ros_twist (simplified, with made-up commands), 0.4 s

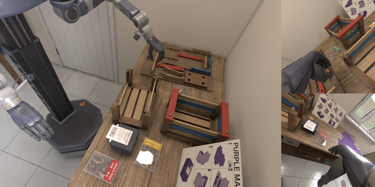R 357 -234 194, 0 0 -100, 100 0 0, 96, tips 15 -12 123, 21 106 124, 4 106 125, -13 107 122, -28 104 102. L 518 414 211, 2 -1 -100, -99 -16 -2, 16, tips 15 -32 125, 21 -63 125, 4 -62 126, -12 -63 121, -27 -65 109. Base. Camera 841 -274 826, -31 54 -78, 82 57 6

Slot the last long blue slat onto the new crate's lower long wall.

right_twist: {linear: {x: 0.000, y: 0.000, z: 0.000}, angular: {x: 0.00, y: 0.00, z: 0.00}}
right_gripper: {position: 0.096}
right_thumb: {thumb_x: 0.000, thumb_y: 0.000, thumb_z: 0.000}
right_index: {index_x: 0.000, index_y: 0.000, index_z: 0.000}
right_middle: {middle_x: 0.000, middle_y: 0.000, middle_z: 0.000}
right_ring: {ring_x: 0.000, ring_y: 0.000, ring_z: 0.000}
right_little: {little_x: 0.000, little_y: 0.000, little_z: 0.000}
left_twist: {linear: {x: -0.151, y: 0.238, z: 0.000}, angular: {x: 0.01, y: 0.02, z: 0.00}}
left_gripper: {position: 0.017}
left_thumb: {thumb_x: 0.000, thumb_y: 0.003, thumb_z: 0.000}
left_index: {index_x: 0.000, index_y: 0.000, index_z: 0.000}
left_middle: {middle_x: 0.000, middle_y: -0.002, middle_z: 0.000}
left_ring: {ring_x: 0.000, ring_y: 0.000, ring_z: 0.000}
left_little: {little_x: 0.000, little_y: 0.000, little_z: 0.000}
cmd_vel: {linear: {x: 0.000, y: 0.000}, angular: {z: 0.000}}
